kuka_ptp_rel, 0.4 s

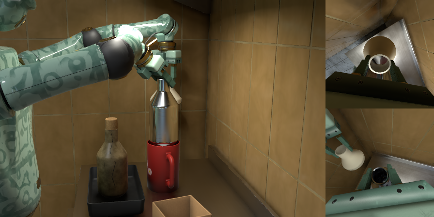R joints 111 -1 -87 81 -138 80 38, 555 148 368, 65 36 -67, 49 -87 0, 42. L joints 121 32 -110 51 152 -122 103, 593 332 345, 0 0 -100, 71 -71 0, 53. Torso joints 363. Base. Camera 303 -997 534, 20 96 -21, 98 -20 1

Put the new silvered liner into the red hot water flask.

R: PTP_REL {A1 -0.69, A2 0.19, A3 -0.43, A4 0.59, A5 -0.71, A6 -0.38, A7 0.75}
R: GRIP(33.5)
L: PTP_REL {A1 -0.01, A2 -0.03, A3 0.00, A4 -0.05, A5 0.01, A6 -0.01, A7 -0.01}
L: GRIP(43.3)
